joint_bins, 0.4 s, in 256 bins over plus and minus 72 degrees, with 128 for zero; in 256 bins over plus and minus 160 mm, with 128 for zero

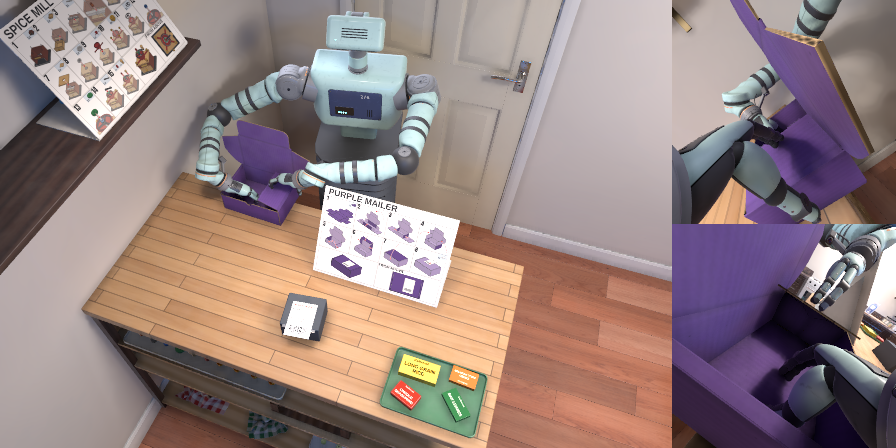R joints 18 66 -11 95 140 -105 -24, 372 -351 905, -26 8 -96, 23 97 2, 45, tips 14 11 104, 18 69 105, 5 68 103. L joints 90 16 -77 78 127 -50 -14, 383 -198 990, -18 -17 -97, 11 98 -19, 81, tips 13 10 103, 18 -90 104, 3 -89 105. Torso joints 267. Base. Camera 1622 237 2446, -60 -13 -79, -17 98 -3

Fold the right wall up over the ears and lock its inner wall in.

128 128 128 128 128 128 128 151 128 128 128 128 128 128 128 128 128 123 115 129 105 139 107 115 255 128 128 128 128 129 128 128 128 129 128 128 128 128
